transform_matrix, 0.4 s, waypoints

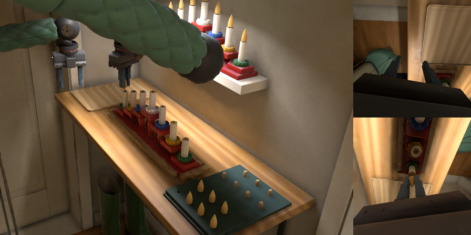R 746 135 130, 0 0 -100, -100 -5 0, 14. L 644 312 106, 0 0 -100, 88 -48 0, 56. Base. Camera -170 -800 684, 71 53 -47, 62 -78 5
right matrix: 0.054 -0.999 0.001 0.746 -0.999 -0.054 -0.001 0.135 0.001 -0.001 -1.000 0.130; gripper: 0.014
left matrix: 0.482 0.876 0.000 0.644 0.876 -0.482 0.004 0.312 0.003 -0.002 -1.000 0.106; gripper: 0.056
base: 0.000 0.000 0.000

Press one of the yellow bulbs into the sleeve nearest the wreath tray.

right matrix: 0.053 -0.999 -0.004 0.746 -0.999 -0.053 0.000 0.132 0.000 0.004 -1.000 0.130; gripper: 0.000
left matrix: 0.483 0.876 -0.005 0.645 0.876 -0.483 -0.003 0.311 -0.005 -0.003 -1.000 0.106
